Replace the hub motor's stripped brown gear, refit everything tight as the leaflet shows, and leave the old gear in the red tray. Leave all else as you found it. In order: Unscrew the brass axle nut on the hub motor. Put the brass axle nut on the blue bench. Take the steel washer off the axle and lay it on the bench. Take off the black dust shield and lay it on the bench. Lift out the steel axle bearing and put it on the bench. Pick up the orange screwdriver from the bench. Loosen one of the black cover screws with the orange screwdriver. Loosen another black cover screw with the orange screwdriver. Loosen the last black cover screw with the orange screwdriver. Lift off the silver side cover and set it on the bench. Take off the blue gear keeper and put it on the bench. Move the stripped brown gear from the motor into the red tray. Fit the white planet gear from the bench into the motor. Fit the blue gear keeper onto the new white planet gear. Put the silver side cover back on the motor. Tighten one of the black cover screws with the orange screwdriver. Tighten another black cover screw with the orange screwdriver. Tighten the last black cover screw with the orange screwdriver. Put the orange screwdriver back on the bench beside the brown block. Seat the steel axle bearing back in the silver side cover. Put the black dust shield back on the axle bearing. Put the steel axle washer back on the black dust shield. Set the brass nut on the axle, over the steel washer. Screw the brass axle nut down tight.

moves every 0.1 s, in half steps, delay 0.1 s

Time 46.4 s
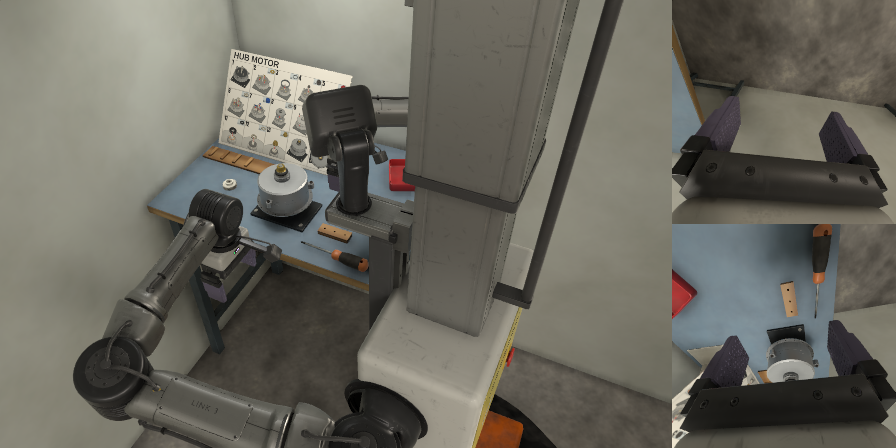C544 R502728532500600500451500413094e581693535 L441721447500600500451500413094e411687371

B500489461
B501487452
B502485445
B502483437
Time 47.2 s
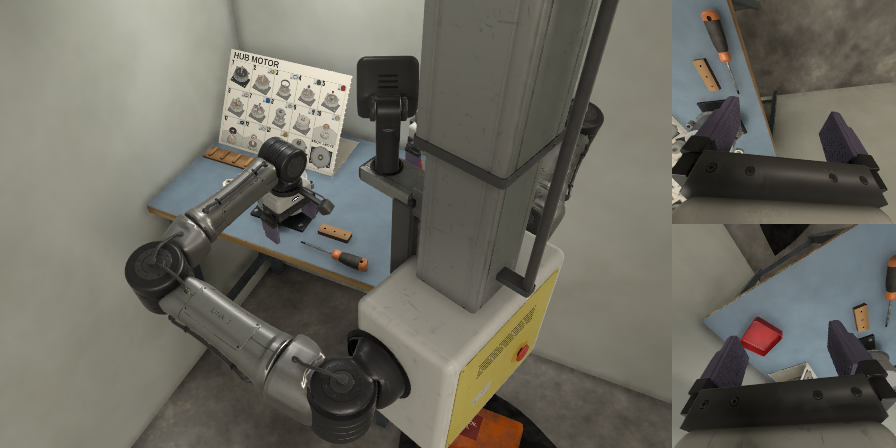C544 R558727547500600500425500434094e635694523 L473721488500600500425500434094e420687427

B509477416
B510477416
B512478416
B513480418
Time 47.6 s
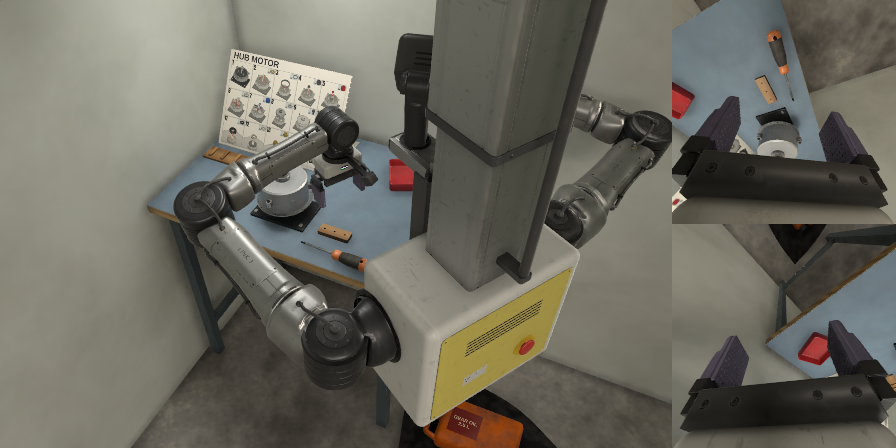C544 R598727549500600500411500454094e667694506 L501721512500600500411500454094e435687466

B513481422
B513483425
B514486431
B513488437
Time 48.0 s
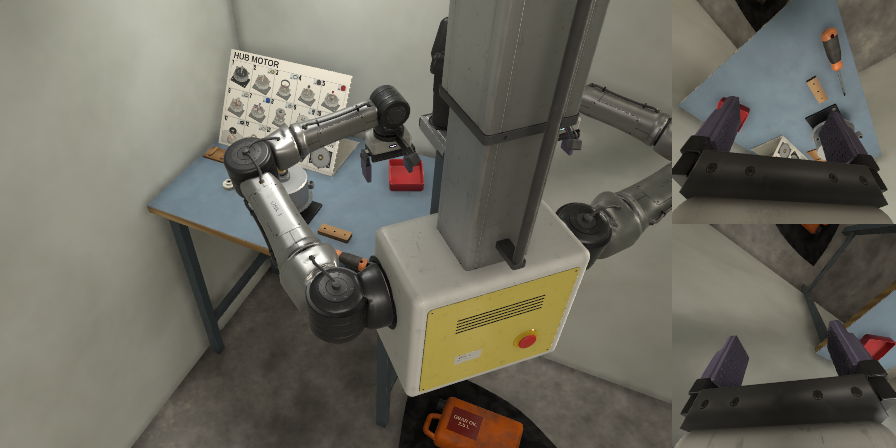C544 R635727542500600500403500477094e689694486 L532721529500600500403500477094e454687498

B511489445
B510491452
B509494460
B507496469
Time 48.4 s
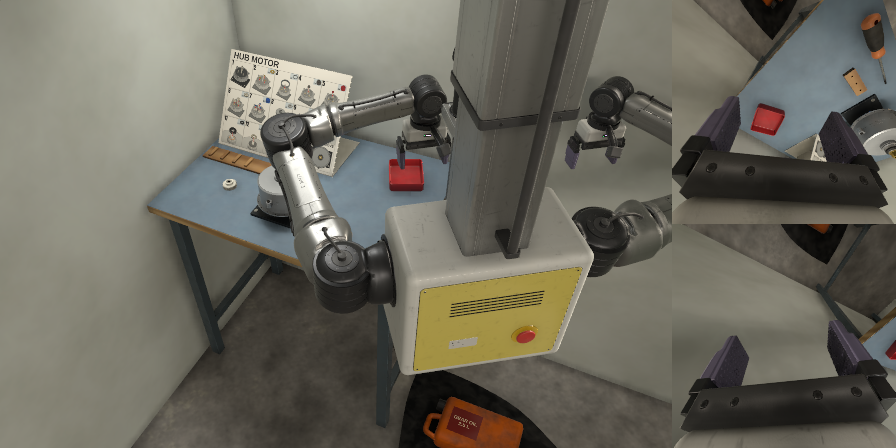C544 R652727535500600500401500489094e700694471 L548721535500600500401500489094e469687516

B504497480
B502498489
hold
hold
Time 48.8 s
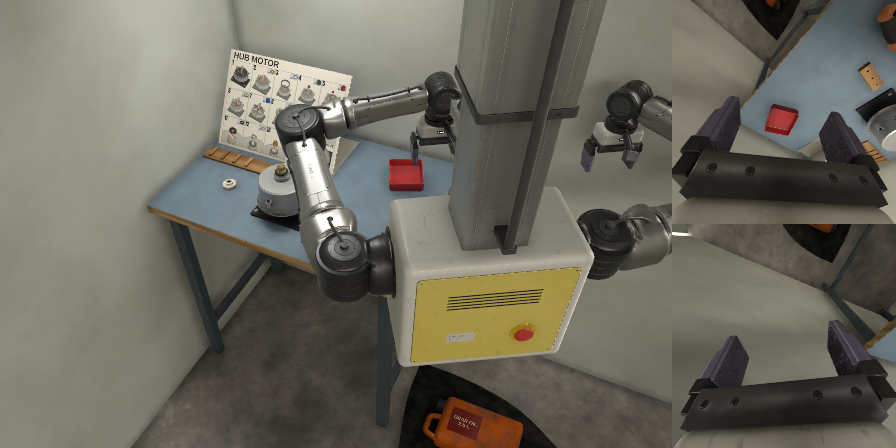C544 R657727532500600500400500493094e703694466 L553721537500600500400500493094e473687521

hold
hold
hold
L489500503500524500460
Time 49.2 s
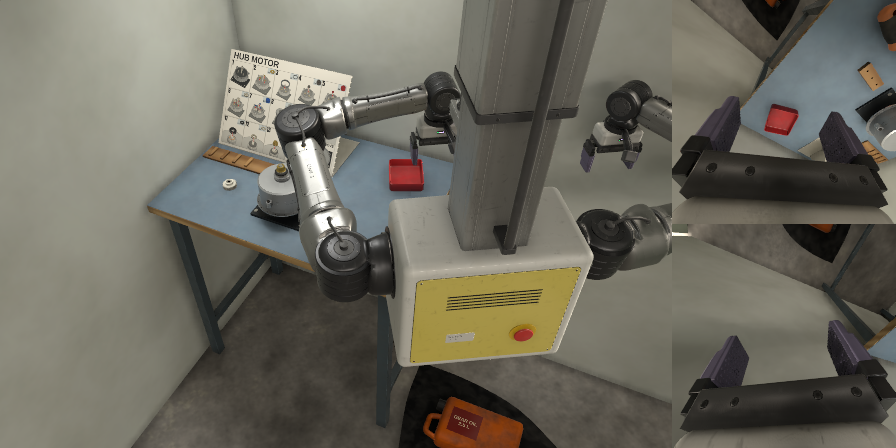C544 R656727532500600500400500493094e703694466 L552721537500600500400500494094e473687521

L469498507500552500460
L440498513500576500460
L414496517500588500460
L396496522500592500462
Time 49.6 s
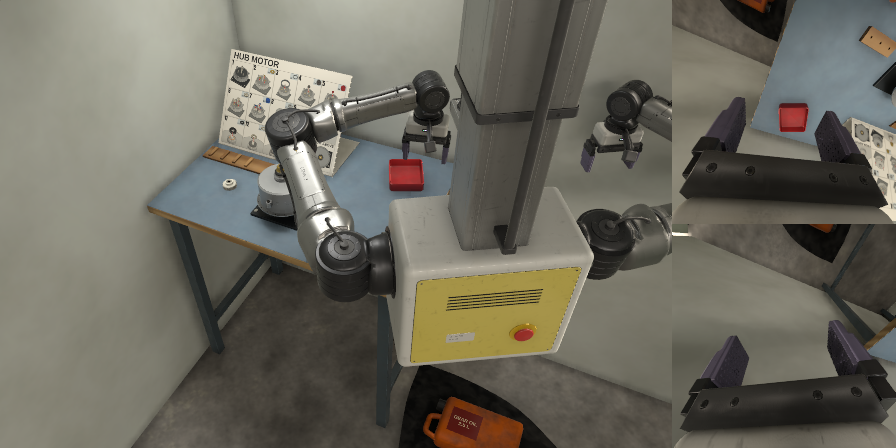C544 R656727532500600500400500493094e703694466 L541720539500600500409500541074e464690518

L389498524500590500500
L389500524500586500500e414490455
L389498524501582501500e418478450
L388498525501580501500e428490451
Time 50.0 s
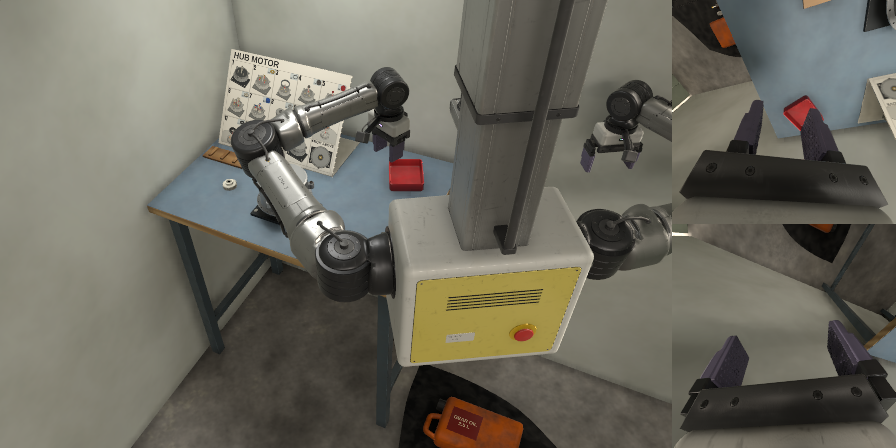C544 R656727532500600500400500493094e703693466 L518720544500600500450500586045e446689509

L386500524500580500500e431510451
L388502522500580500500e437514451
L389502524501580501500e445508453
L389508524500580503500
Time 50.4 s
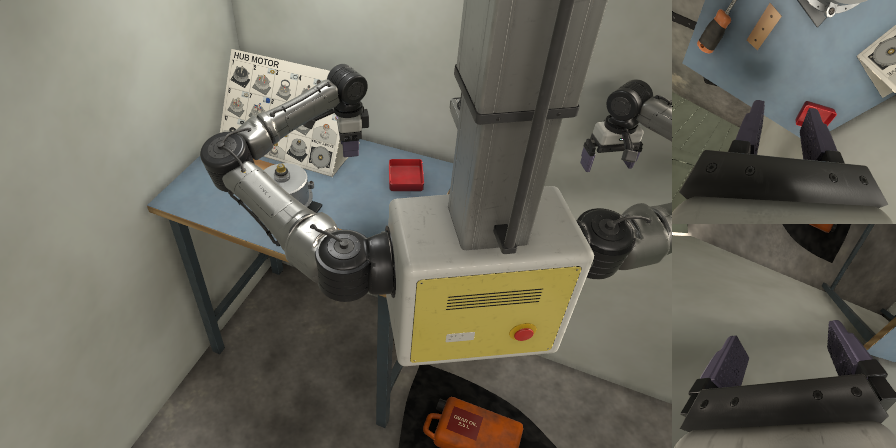C544 R656728532500600500400500493094e703694466 L492720550500600500512500599045e432691499

L389506524500582500500
L389510524500584500500
L392514524501588501500
L396522522501592501500
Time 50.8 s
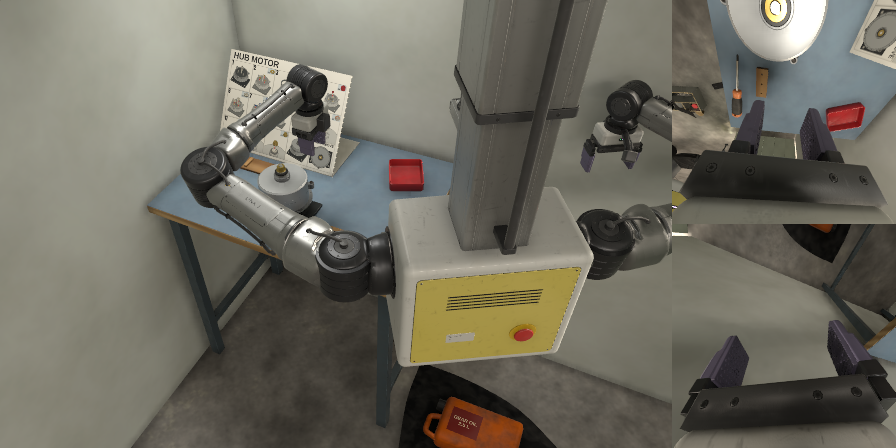C544 R656727532500600500400500493094e703694466 L471722555501600500561500579045e424694490

L405528522501594501500e477510471
L431530513501582501500e485504481
L459532509501564501500
L485528505500536500500
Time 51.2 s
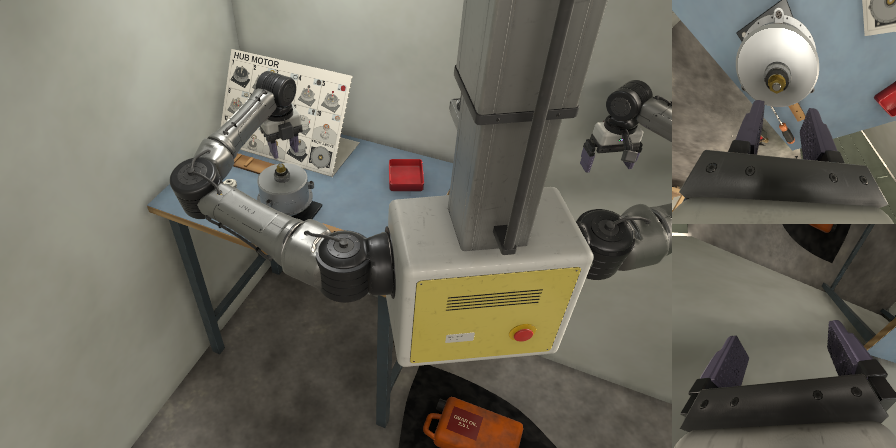C544 R656728532500600500400500493094e703694466 L456728558500600500595500532045e420696486

L496522502500514500500
L501512501
L500508500
hold
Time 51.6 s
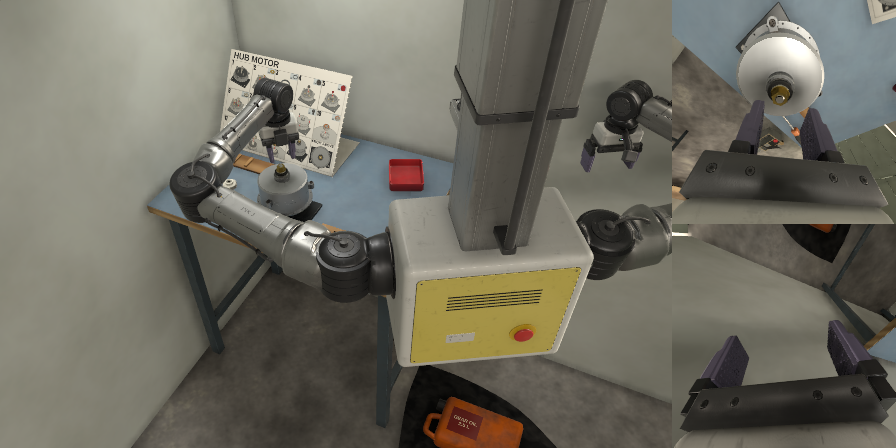C544 R656727532500600500400500493094e703694466 L456732558500600500596500526045e420697485

hold
hold
L497508500500478500493
L494516500500454500486
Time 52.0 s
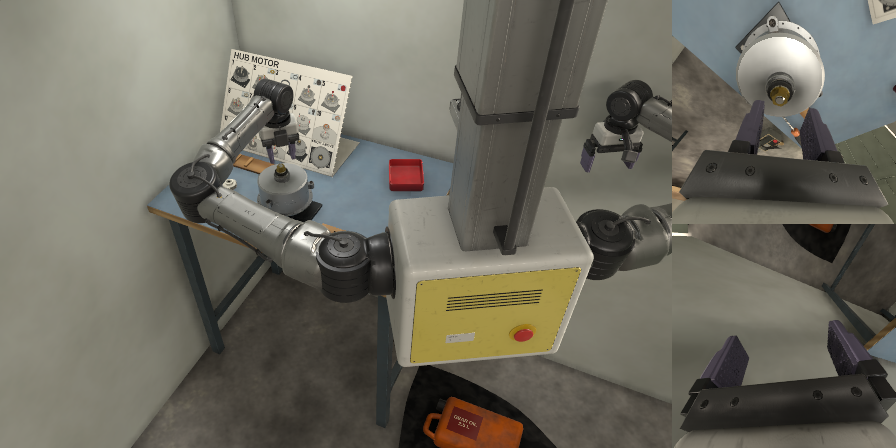C544 R656727532500600500400500493094e703694466 L455732558500600500595500532045e420698485

L493522502500444500500
L493522502500448500500
L496526502500466500500
L499530501
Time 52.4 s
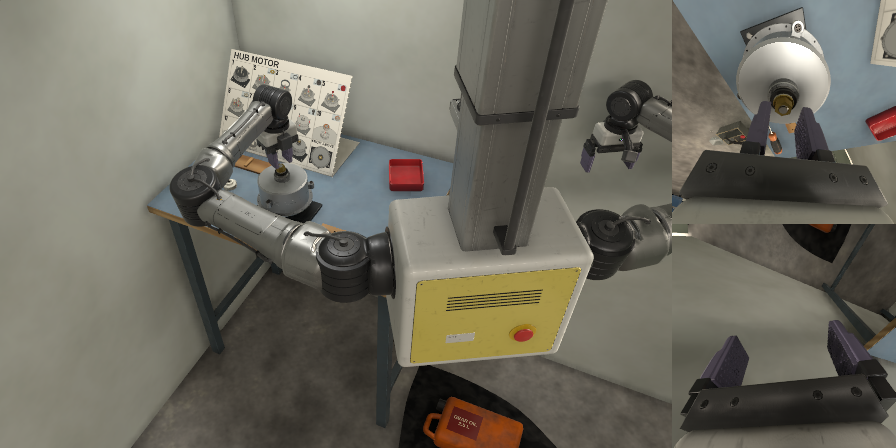C544 R656727532500600500400500493094e703694466 L454738558500600500578500563031e420700485

L500526500
L500516500
L500508500
hold
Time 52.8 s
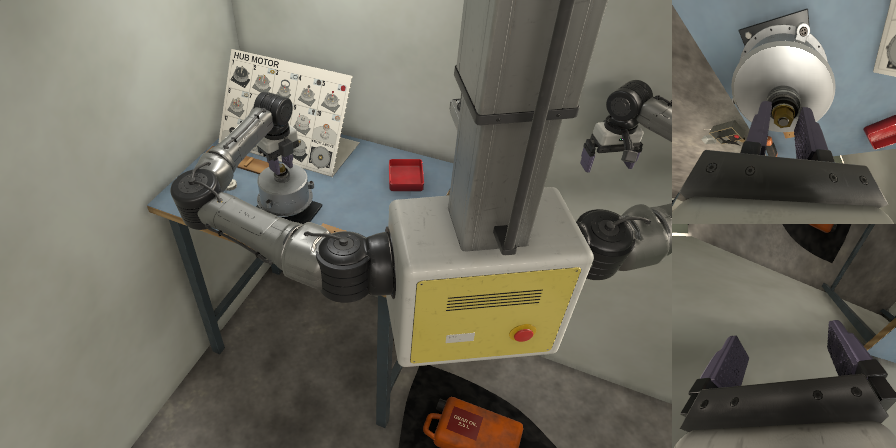C544 R656727532500600500400500493094e703694466 L454741558500600500578500563031e420702485

hold
hold
L500500500500500500470
hold
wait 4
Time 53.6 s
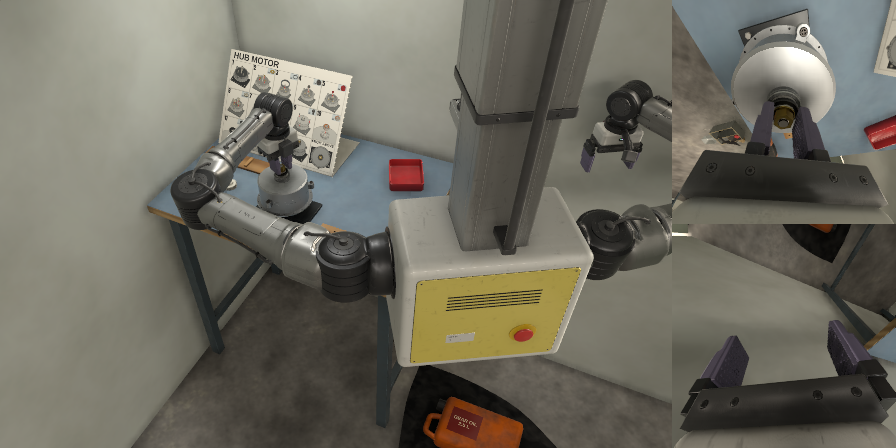C544 R656727532500600500400500493094e703694466 L454741558500600500578500563020e420702484

hold
hold
L500500500500474500500
L500500500500426500500e500496500
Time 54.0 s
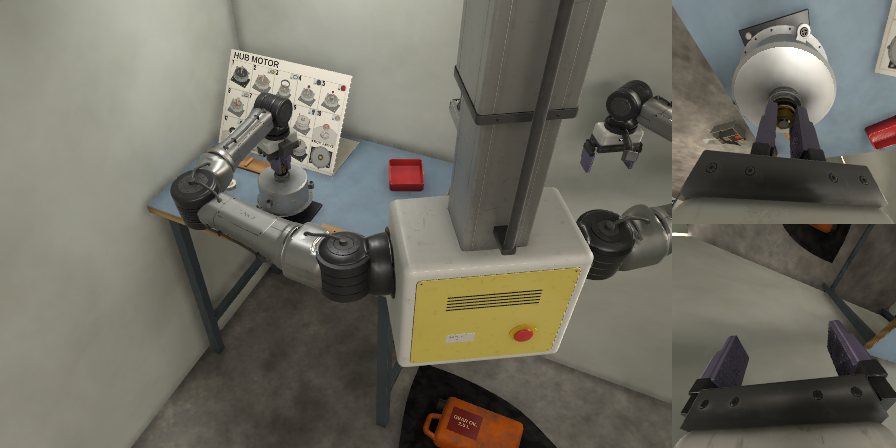C544 R656727532500600500400500493094e703694466 L454741558500600500570500572019e420702484

L500498500500392500500
L500500500500380500500
L500500500500380500500e499496499
L500500500500380500500
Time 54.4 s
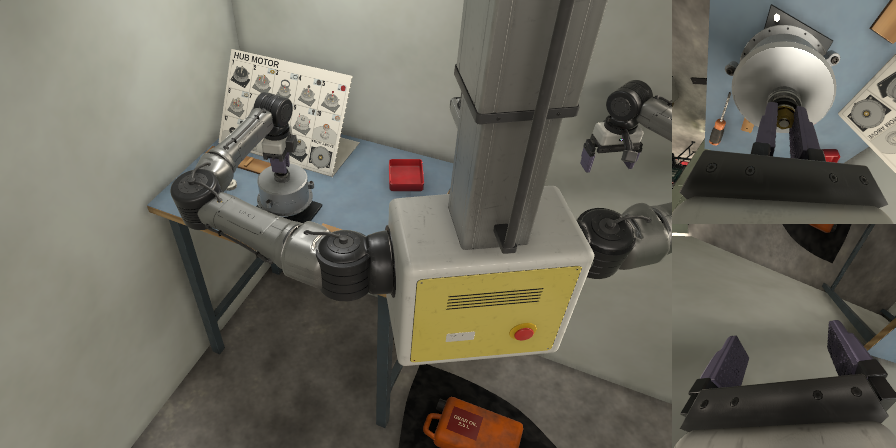C544 R656727532500600500400500493094e703693466 L454741558500600500502500600018e420701484

L500500500500382500500
L500500500500382500500
L499500499500380500500
L500500497500380500500
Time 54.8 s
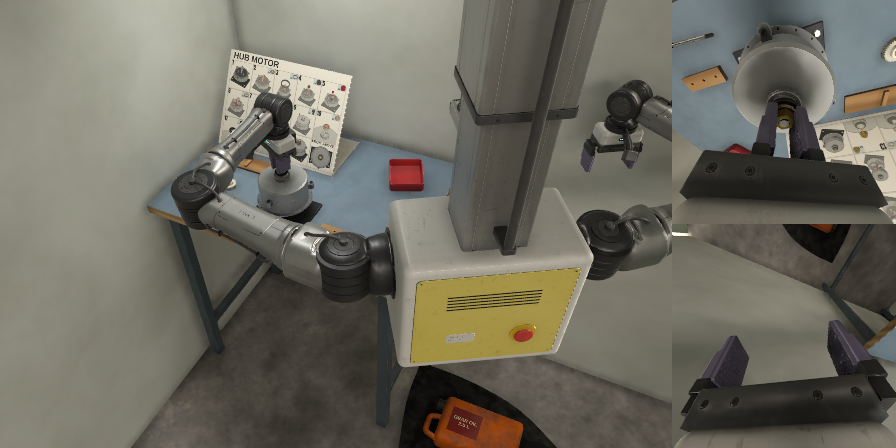C544 R656727532500600500400500493094e703694466 L454741559500600500425500566018e420702485

L500500497500380500500e500500500
L501500499500382500500
L501500499500380500500
L501498499500380500500e500500500
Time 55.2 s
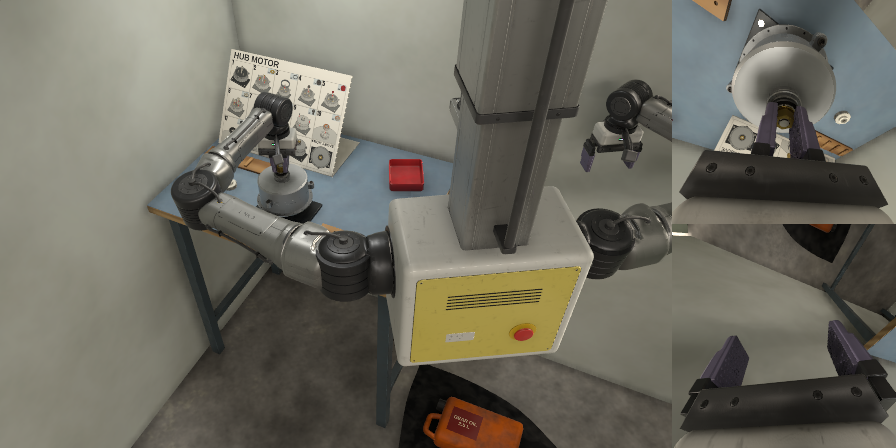C544 R656727532500600500400500493094e703693466 L454741559500600500403500476018e420703485

L501498499500380500500
L501498499500380500500
L501498499500380500500e500500500
L501500499500380500500
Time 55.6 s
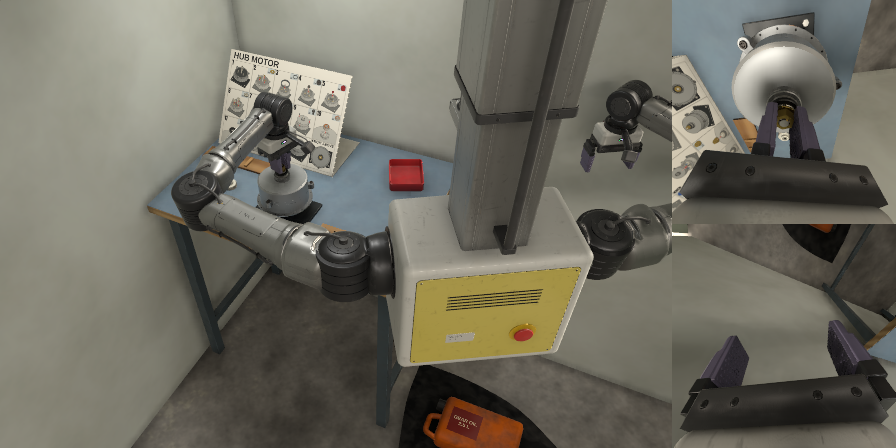C544 R656727532500600500400500493094e703694466 L454741558500600500446500416018e420703485

L501500499500380500500
L501500499500380500500e500500500
L501500499500382500500
L501500499500380500500
